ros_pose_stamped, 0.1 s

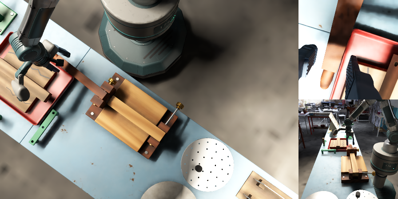R 22 -474 62, 14 1 -99, 17 -99 1, 56. Base. Camera 437 -390 1314, -6 6 -100, 71 71 0
pose: {position: {x: 0.0221, y: -0.4739, z: 0.0624}, orientation: {x: -0.994, y: -0.085, z: -0.072, w: 0.001}}
gripper: {position: 0.0555}
base: {forward: 0.0000, left: 0.0000, turn_left: 0.000}

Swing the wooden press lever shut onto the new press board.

pose: {position: {x: 0.0220, y: -0.4688, z: 0.0587}, orientation: {x: -0.994, y: -0.085, z: -0.072, w: 0.001}}
gripper: {position: 0.0495}
